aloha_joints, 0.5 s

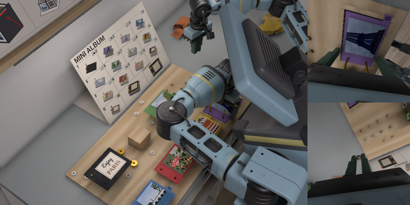R joints 143 39 -106 88 -74 89 -119, 570 -238 138, -1 0 -100, 25 97 -1, 15. L joints 120 -5 -92 99 87 -90 13, 370 -104 26, 3 3 -100, -100 0 -3, 110. Torso joints 325. Base. Camera 15 846 1224, 37 -53 -76, -82 -58 0
[2.102, -0.080, -1.612, 1.722, 1.511, -1.573, 0.235, 1.00, 2.500, 0.685, -1.849, 1.540, -1.290, 1.546, -2.081, 0.14, 0.325, 0.000, 0.000, 0.000]

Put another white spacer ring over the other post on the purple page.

[2.160, -0.079, -1.533, 1.722, 1.579, -1.637, 0.232, 1.00, 2.500, 0.685, -1.849, 1.540, -1.290, 1.546, -2.081, 0.09, 0.325, 0.000, 0.000, 0.000]
